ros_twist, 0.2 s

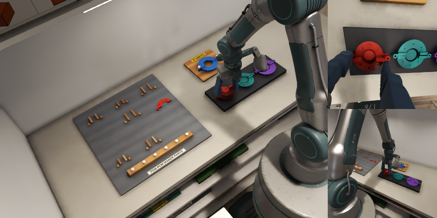R 447 -81 59, -4 -11 -99, -32 -94 11, 66. Base. Camera -143 602 1074, 54 -30 -78, -60 -79 -11

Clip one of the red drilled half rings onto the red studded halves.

twist: {linear: {x: -0.006, y: -0.003, z: -0.028}, angular: {x: 0.00, y: 0.00, z: 0.00}}
gripper: {position: 0.061}
cmd_vel: {linear: {x: 0.000, y: 0.000}, angular: {z: 0.00}}
